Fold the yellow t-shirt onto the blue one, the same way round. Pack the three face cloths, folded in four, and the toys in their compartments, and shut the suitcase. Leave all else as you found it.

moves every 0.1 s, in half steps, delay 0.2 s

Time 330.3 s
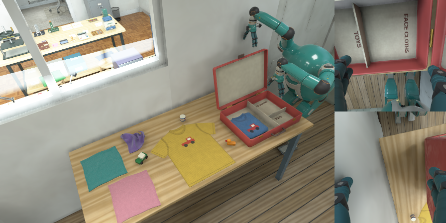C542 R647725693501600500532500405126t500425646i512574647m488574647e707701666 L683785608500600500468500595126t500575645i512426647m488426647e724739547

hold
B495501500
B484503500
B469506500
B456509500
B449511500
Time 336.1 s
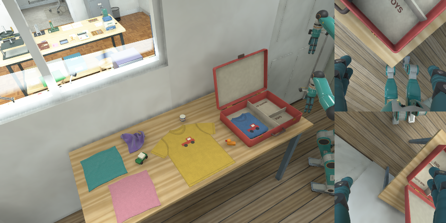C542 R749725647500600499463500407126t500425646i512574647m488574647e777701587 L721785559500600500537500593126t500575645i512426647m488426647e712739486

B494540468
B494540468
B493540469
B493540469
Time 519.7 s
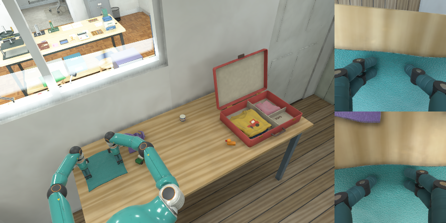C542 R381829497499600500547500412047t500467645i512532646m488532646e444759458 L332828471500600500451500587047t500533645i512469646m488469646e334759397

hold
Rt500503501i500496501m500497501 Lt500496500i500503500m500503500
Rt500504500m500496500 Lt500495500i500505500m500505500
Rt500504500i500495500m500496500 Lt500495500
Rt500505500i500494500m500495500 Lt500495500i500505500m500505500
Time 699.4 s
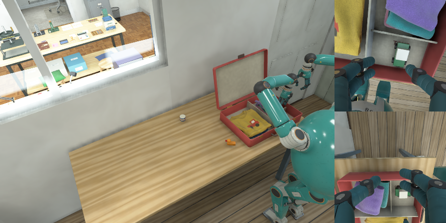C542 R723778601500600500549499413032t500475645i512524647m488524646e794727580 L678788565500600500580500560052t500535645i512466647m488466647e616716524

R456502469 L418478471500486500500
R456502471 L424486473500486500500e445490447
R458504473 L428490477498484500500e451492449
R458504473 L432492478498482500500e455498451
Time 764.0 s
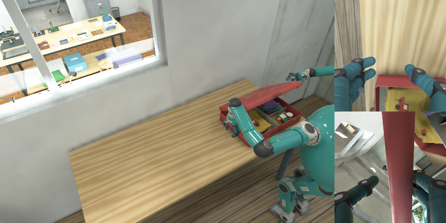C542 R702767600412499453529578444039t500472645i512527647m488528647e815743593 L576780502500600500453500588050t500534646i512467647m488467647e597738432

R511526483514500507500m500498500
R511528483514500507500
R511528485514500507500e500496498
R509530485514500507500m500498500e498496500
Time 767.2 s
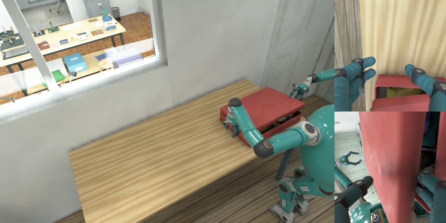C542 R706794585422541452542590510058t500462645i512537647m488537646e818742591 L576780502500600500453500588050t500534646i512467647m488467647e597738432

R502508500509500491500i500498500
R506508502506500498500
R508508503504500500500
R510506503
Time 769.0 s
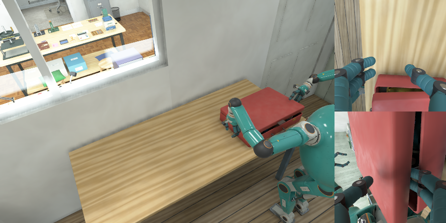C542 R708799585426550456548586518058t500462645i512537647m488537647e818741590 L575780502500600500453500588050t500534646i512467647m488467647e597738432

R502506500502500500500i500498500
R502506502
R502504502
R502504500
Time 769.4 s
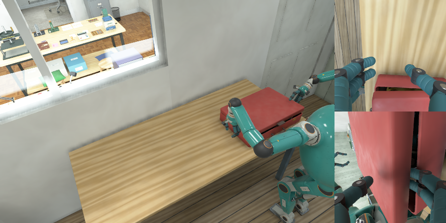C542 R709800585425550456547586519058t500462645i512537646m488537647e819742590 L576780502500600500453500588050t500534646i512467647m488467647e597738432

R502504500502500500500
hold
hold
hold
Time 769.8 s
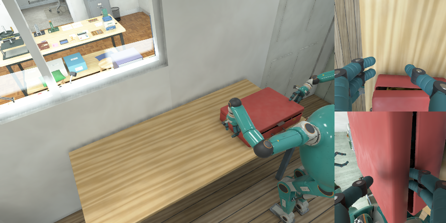C542 R709801585425550457547586519057t500462645i512536647m488537646e819742590 L576780502500600500453500588050t500534646i512467647m488467647e597738432

R502500502
R504500502i500501500m500501500
R504500502
R504500502
R506500502500500502500i500502500
R506500502
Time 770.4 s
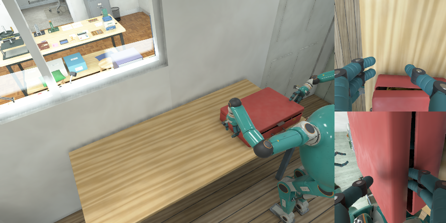C542 R709801585425550457547586519057t500462645i512535647m488537646e819742590 L575780502500600500453500588050t500534646i512467647m488467647e597738432

R506500502
Ri500503500
R504500502
R504502502502500500500
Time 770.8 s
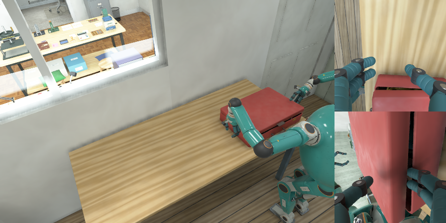C542 R710801586425549457546587519058t500462645i512536647m488537646e820742589 L576780502500600500453500588050t500534646i512467647m488467647e597738432

R504502502
R502502502i500502500m500499500
R502502502m500499500
hold
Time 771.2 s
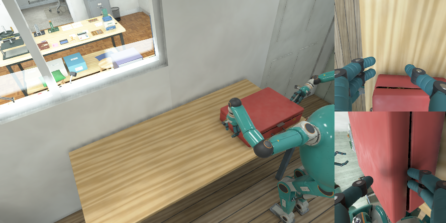C542 R711801586425550457546587520059t500462645i512537646m488538646e820742589 L576780502500600500453500588050t500534646i512467647m488467647e597738432

R502504500
hold
R502504502502500500500
Ri500499500
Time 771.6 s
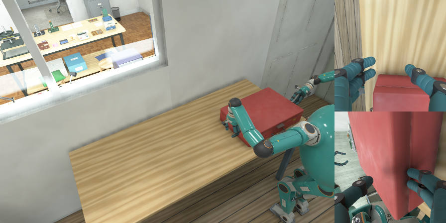C542 R712802586425550457546587520058t500462645i512538646m488537647e820742588 L576780502500600500453500588050t500534646i512467647m488467647e597738432

R502504500
R502504500
hold
R502502502
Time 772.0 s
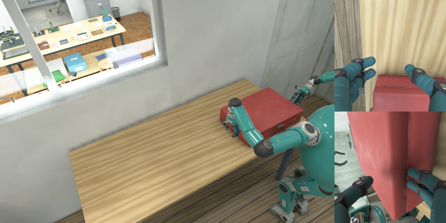C542 R712803586425550458546586521058t500462645i512538647m488537647e820742588 L576780502500600500453500588050t500534646i512467647m488467647e597738432

hold
R504502502
R504500502
R502500502
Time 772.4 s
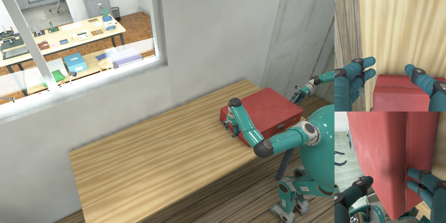C542 R713803587425550458546586521058t500462645i512537647m488537647e821742588 L576780502500600500453500588050t500534646i512467647m488467647e597738432

R502500502
R504500502
hold
R502500502
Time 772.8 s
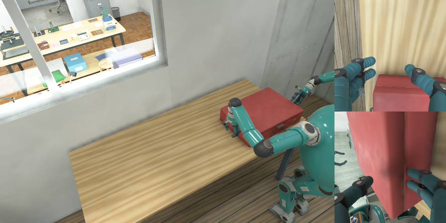C542 R713803587425550458546586521058t500462645i512537647m488537647e821742588 L576780502500600500453500588050t500534646i512467647m488467647e597738432

R504500504
hold
hold
hold
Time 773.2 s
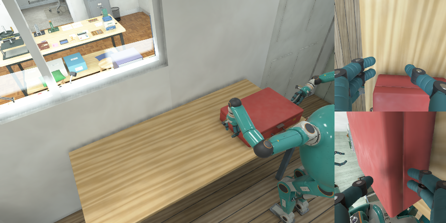C542 R714803588425550458546586521058t500462645i512537647m488537647e821742587 L576780502500600500453500588050t500534646i512467647m488467647e597738432

R518492507t500492500i500508500m500508500 L500498498t500507500i500493500m500493500
R535484514t500484500i500516500m500516500 L498494496t500516500i500484500m500484500
R539480514t500477500i500523500m500523500 L498492494t500523500i500477500m500477500
R537480512t500474500i500524500m500524500 L500494494t500523500i500475500m500474500
R533478510t500480500i500519500m500519500 L500494494t500527499i500478500m500478500
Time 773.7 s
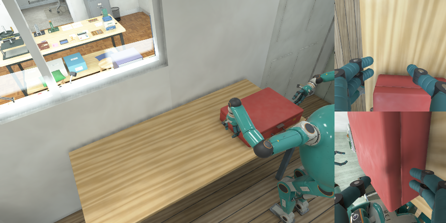C542 R719801590425550458546586521080t500451646i512548647m488548647e825740583 L575779501500600500453500588071t500545646i512457647m488457647e597738432

R531476508i500512500m500512500 L498492494t500518499
R528474506t500495500i500507500m500507500 L498492494i500489499m500490499
R528472506t500497500 L499492492t500503499
R526470504i500501500 L499492492t500501500
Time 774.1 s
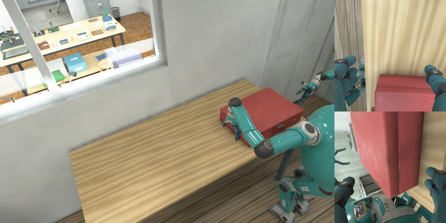C542 R726796592425550458546586521126t500427646i512572647m488572647e829737578 L575777500500600500453500588125t500573645i512431647m488431647e597738431

R526468502e516498475 L499492492m500499500
R526466502 L499492492
R524464500 L500490494
R524462498 L499490492
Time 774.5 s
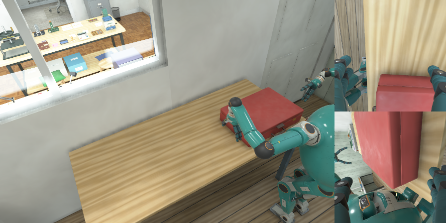C542 R732790593425550458546586521126t500425646i512574647m488574647e831736573 L575776498500600500453500588126t500575645i512426646m488426646e598739431

R522460499 L499490492
R520458497 L499490492
R518460495 L499490492
R510474497
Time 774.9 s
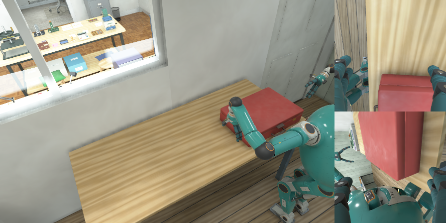C542 R737781593425550458546586521126t500425646i512574647m488574647e835735568 L575774497500600500453500588126t500575645i512426646m488426646e598739430

R502492498498500502500
R500500500
hold
hold
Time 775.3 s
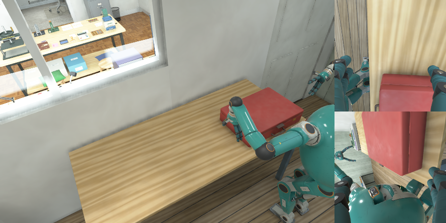C542 R739776592424550458545587521126t500425646i512574647m488574647e836735565 L575772495500600500453500588126t500575645i512426646m488426646e598739430

hold
hold
hold
hold
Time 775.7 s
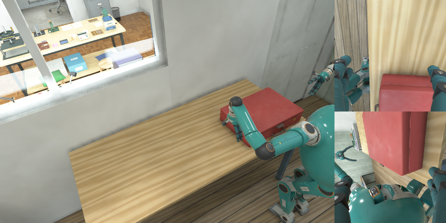C542 R739776592424550457545587521126t500425646i512574647m488574647e836735565 L575772496500600500453500588126t500575645i512426646m488426646e598739430

hold
hold
hold
hold
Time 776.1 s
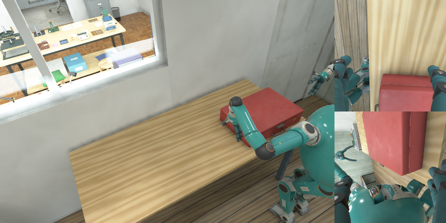C542 R739776592424550457545587521126t500425646i512574647m488574647e836735565 L575772496500600500453500588126t500575645i512426646m488426646e598739430

done
